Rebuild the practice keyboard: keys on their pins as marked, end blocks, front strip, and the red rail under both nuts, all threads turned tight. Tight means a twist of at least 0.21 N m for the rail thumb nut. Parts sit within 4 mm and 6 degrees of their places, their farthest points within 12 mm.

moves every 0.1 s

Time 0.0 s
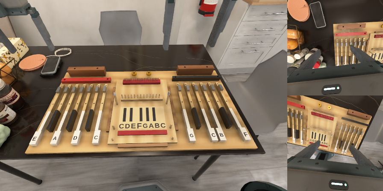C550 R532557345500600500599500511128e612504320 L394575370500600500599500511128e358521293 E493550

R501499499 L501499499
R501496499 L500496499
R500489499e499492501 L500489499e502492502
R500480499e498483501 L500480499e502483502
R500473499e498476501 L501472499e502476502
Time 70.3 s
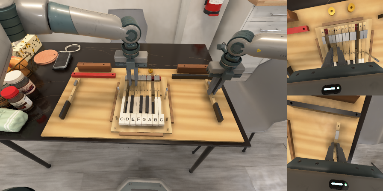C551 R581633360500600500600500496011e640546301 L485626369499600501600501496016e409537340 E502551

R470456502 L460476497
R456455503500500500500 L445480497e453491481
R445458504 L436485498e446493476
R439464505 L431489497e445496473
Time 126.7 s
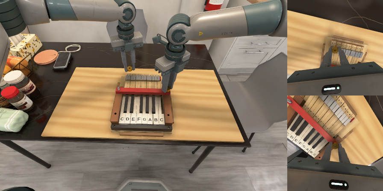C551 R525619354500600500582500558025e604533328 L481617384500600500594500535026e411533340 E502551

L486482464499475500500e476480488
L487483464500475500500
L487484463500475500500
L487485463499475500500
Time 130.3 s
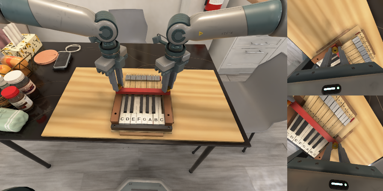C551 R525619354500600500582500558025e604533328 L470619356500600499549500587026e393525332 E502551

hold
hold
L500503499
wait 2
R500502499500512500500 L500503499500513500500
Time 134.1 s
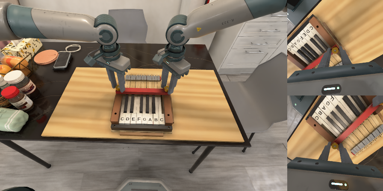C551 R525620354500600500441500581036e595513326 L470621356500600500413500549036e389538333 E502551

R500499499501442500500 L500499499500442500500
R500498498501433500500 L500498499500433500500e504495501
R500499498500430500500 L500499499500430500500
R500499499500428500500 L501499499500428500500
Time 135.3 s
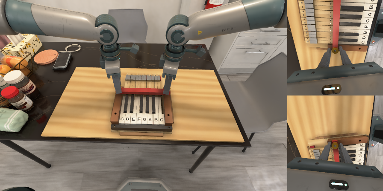C551 R525620353500600500481500402036e601526327 L470620356500600500524500403036e391533333 E502551

R500499499500428500500 L500499499500428500500
R500500499500428500500e502511502 L501499498500427500500e504494501
R500500499500428500500 L501499499500427500500
R500500499500428500500 L501499499500428500500e504492500
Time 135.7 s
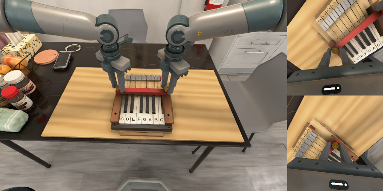C551 R525620353500600500558500419036e602529328 L470621355500600500587500451036e392531332 E502551

R501499499500427500500 L500500499500428500500
R500499500500427500500e501509501 L500499499500428500500e503492500
R500499499500427500500 L500499499500428500500
R500499499500428500500 L500499499500427500500
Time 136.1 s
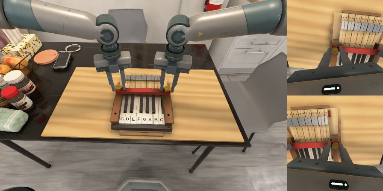C551 R525620353500600500599500487036e603532328 L470621355500600500595500530036e393528332 E502551

R500499499500432500500e501508501 L500499499500431500500e503494500
R500499499500450500500 L500499499500450500500
L500499499500472500500
hold
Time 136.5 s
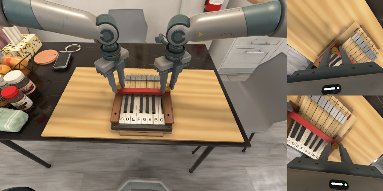C551 R525620353500600500588500547036e604534328 L470621355500600499561501580036e393526332 E502551

hold
hold
hold
R500499499500513500464 L500499499500513500464
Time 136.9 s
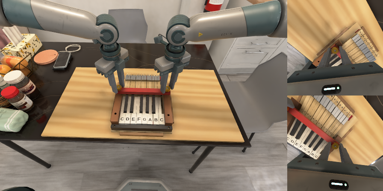C551 R525620353500600500587500549036e604534328 L470620355500600499558501582036e393526332 E502551

R500499499500527500500 L500499499500527500500e499504501
R499499499500545500500 L500499499500546500500
R499499499500559500500e496494500 L500499499500560500500e499507502
R499499499500568500500 L500499499500568499500
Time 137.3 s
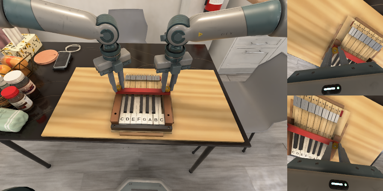C551 R525620354500600500600500510025e603533328 L470621355500600499586501550025e393527332 E502551

R499499499500573500500 L500499499500572499500e500509502
R499499499500574500500 L500499499500573500500
R499499499500574500500e496492500 L500499499500574500500
R499499499500574500500 L500499499500574500500
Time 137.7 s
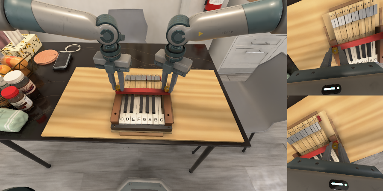C551 R525620354500600500575500434025e603530328 L470621355499600500596501472025e392530332 E502551

R499499499500574500500 L500499499500574499500e498509501
R499499499500574500500 L500499499500574500500
R499499499500574500500e494490500 L500499499500574500500
R499499499500575500500 L500499499500574500500
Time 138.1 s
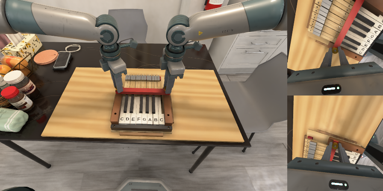C551 R525620353500600500502500400025e602527327 L470621355499600500544500410025e391533333 E502551

R499499499500575500500 L500499499500574500500e499507501
R499499499500575500500 L500499499500574500500
R499499499500574500500e491488500 L500499499500574500500
R499499500500574500500 L500499499500574500500
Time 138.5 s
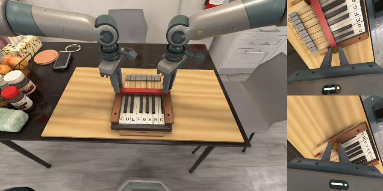C551 R525620353500600500427500432025e600523327 L470621356500600501463501407025e390535333 E502551

R499499500500574500500 L500499499500574500500e501505501
R499499500500574500500 L500499499500574500500
R499499500500574500500e491487499 L500499499500574500500
R499499500500574500500 L501499499500574500500
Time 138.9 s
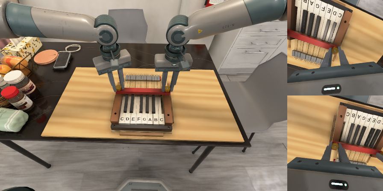C551 R525620353500600500400500508025e598519326 L470621356500600501406501465025e390537333 E502551

R499499500500574500500 L500499499500574501500e500504501
R499499500500574500500 L500499499500574501500
R499499500500570500500e488486499 L500499499500571500500
R499499500500551500500 L500499499500551500500
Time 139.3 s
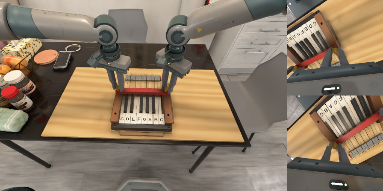C551 R525620353500600500438500579025e595514326 L470621356501600500411500545025e389538333 E502551

R500498500500529500500 L500499499500529500500
hold
hold
hold
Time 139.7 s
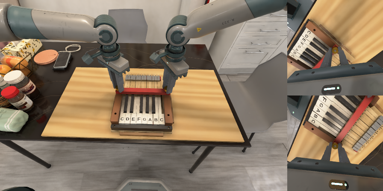C551 R525620353500600500460500592025e594512325 L470621356501600500425500566025e389539333 E502551

hold
R500498500500488500511 L500499499500488500511
R500498499500473500500 L500499499500474500500
R500499499500455500500 L500499499500455500500e504495501
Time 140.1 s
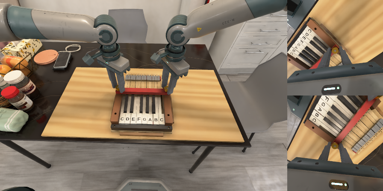C551 R525620354500600500450500587036e595513325 L470621356501600500418500558036e389539333 E502551

R500500499500442500500 L500499499500442500500
R500500499500433500500e507516504 L501498499500433500500
R500499499500430500500 L501499499500430500500
R500499499500428500500 L500499499500428501500
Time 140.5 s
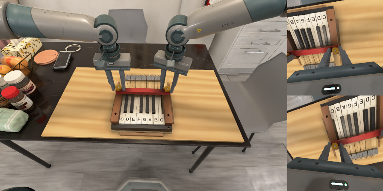C551 R525620354500600500406500535036e597517326 L470621356501600500400501492036e390537333 E502551

R500500499500428500500 L500499499500428501500e503496501
R501499499500428500500e507515502 L500499499500428500500
R501499499500428500500 L500499499500428500500
R500499499500427500500e505512502 L500499499500427500500e503495501
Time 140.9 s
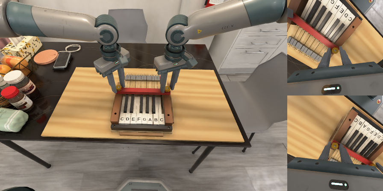C551 R525620353500600500410500456036e599522327 L470621355500600500437500422036e390535333 E502551

R500499499500427500500 L500499499500427500500
R500500499500427500500 L500499499500427500500
R500499499500428500500e504512502 L500499499500428500500e503494500
R500499499500428500500 L500499499500428500500
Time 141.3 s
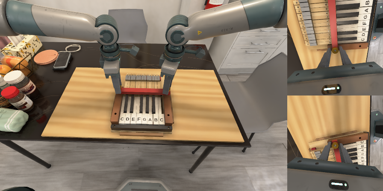C551 R525620353500600500471500404036e601526327 L470621355500600500514500401036e391534333 E502551

R500499499500428500500 L501499499500428500500
R501499499500428500500e503511502 L501499499500428500500e504494500
R501500499500428500500 L501499499500428500500
R500499499500428500500 L500499499500427500500
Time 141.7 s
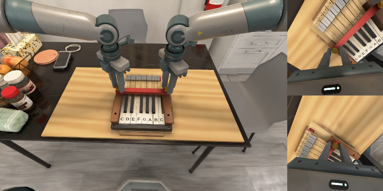C551 R525620354500600500550500413036e602529328 L470621356500600500581500442036e392531332 E502551

R500499499500428500500e501509502 L500499498500427500500e504494500
R500499499500427500500 L500499499500427500500
R500499499500427500500 L500499499500428500500e505491500
R500500499500427500500 L500499499500428500500
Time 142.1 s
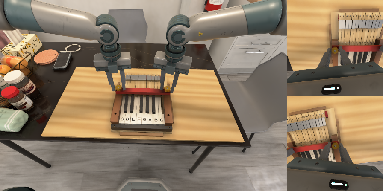C551 R525620353500600500597500477036e603532328 L470621355500600500598500520036e392529332 E502551

R500499499500431500500e499508502 L500499499500432500500
R500499499500451500500 L500499499500450500500
R500499499500472500500 L500499499
hold
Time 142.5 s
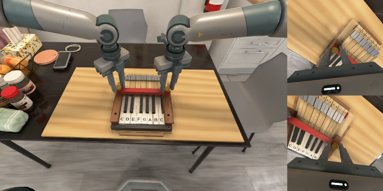C551 R525620353500600500593500537036e604534328 L470621355500600499569500573036e393527332 E502551

hold
hold
hold
hold
R500499499500513500464 L500499499500512500464
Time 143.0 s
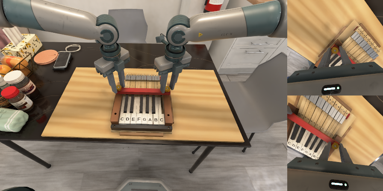C551 R525620354500600500592500540036e604534328 L470621355500600499567500575036e393527332 E502551

R500499499500528500500 L500499499500527500500
R499499499500546500500 L500499499500546500500e499506501
R499499499500559500500e497493500 L500499499500559500500
R499499499500568500500 L500499499500568499500
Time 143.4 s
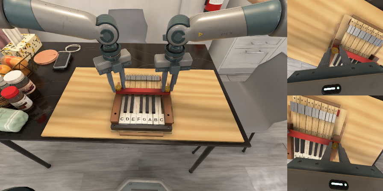C551 R525620354500600500600500499025e603533328 L470621355500600499591500541036e392528332 E502551

R499499499500572500500 L500499499500572500500
R499499499500574500500e496493500 L500499500500573499500e499509502
R499499499500574500500 L500499500500574499500
R499499499500574500500 L501499500500574499500
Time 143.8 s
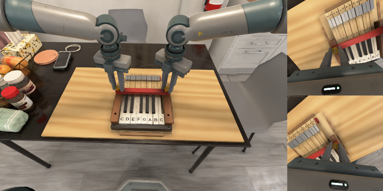C551 R525620354500600500575500434025e603530328 L470621355499600499596500472026e392531332 E502551

R499499499500574500500e495491500 L501499500500574500500e499508501
R499499499500574500500 L501499500500574500500
R499499499500574500500 L501499499500574499500e499507501
R499499499500574500500 L501499499500574499500
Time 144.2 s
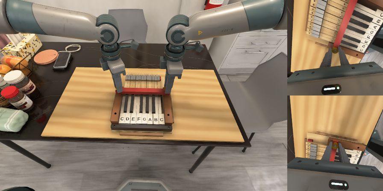C551 R525620354500600500491500400025e601527328 L470621356499600500534500406026e391533333 E502551

R499499499500574500500e493489500 L501499499500574499500
R499499499500574500500 L501499499500574499500
R499499499500574500500 L501499499500574500500e499507501
R499499499500574500500 L501499499500574500500
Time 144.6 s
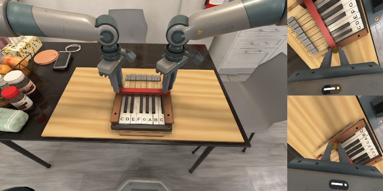C551 R525620353500600499427500432025e600523327 L470621356499600500463500407026e390535333 E502551

R499499500501574500500 L501499499500574500500e500506501
R499499500501574500500 L501499499500574500500
R499499500500574500500e490485499 L501499499500574500500e500505500
R499499500500574500500 L501498499500575500500
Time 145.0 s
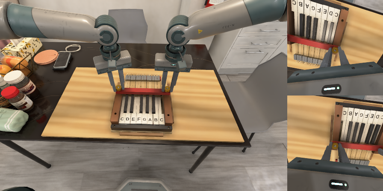C551 R525621353500600500402500519025e599519326 L470621356500600501403500475026e390537333 E502551

R499499500500574500500 L501498499500575500500
R499498500500574500500 L501498498500574500500e501505501
R499498500500570500500 L500498498500570500500
R500498500500551500500 L500498498500551500500
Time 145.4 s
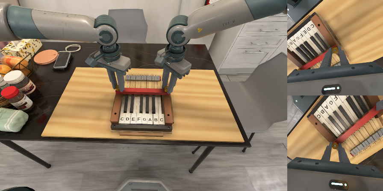C551 R525620353499600500447500585025e596513325 L470621356501600501416500555026e389539333 E502551

R500498500500529500500
L500498499500512500500
hold
hold
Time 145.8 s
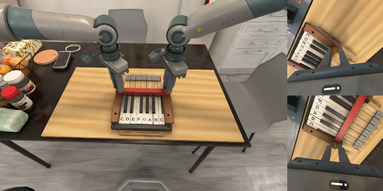C551 R525620353499600500470500595025e595512325 L470621356501600501432500574026e389539333 E502551

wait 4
L500497498
hold
hold
R500498499500487500511 L500497498500487500510
R500498499500473500500 L500497498500473500500
